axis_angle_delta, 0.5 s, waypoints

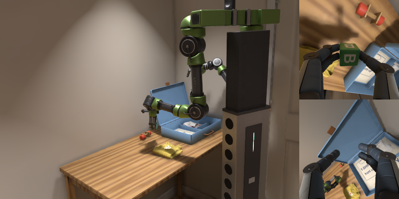R 539 -79 443, 72 27 -64, -17 -82 -54, 42, tips 0 -30 146, 12 29 147, -12 29 147. L 447 313 150, 21 -10 -97, 73 -65 22, 34, tips 0 25 143, 12 -27 146, -12 -27 146. Base. Camera -1178 1095 782, 88 -41 -24, -43 -90 -5

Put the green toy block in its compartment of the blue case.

right position: 0.0 0.0 0.0; thumb: 0.0 0.0 0.0; index: 0.0 0.0 0.0; middle: 0.0 0.0 0.0
left position: -4.1 -21.4 0.8; rotation: -0.03 0.01 -1.00 16.5; gripper: 1.9; thumb: 0.0 -3.1 -1.4; index: 0.0 2.9 -1.2; middle: 0.0 2.9 -1.1
base: 0.0 0.0 0.0
